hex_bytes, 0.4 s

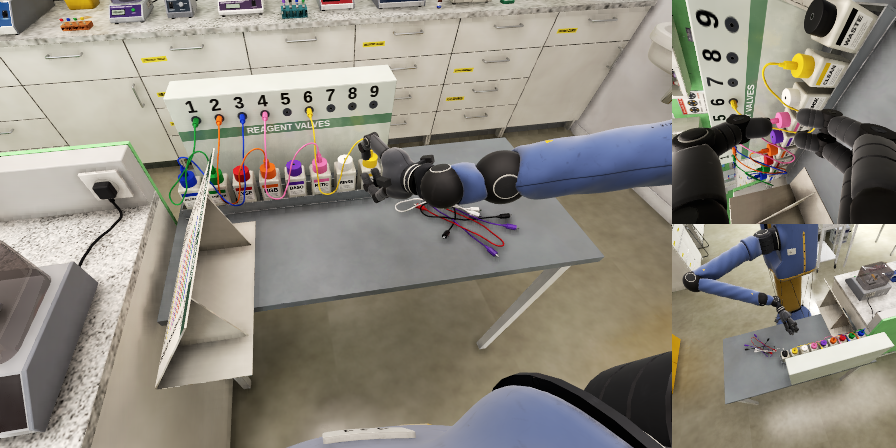R 72 514 619, -44 45 78, 26 89 -37, 26, tips 0 -25 158, 15 23 160, -15 23 160. Base. Camera 1508, 0 77 64, 100 0 0

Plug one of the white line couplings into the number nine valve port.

94F85375C7E498DA3CD3D800800800800800800800800800800800800
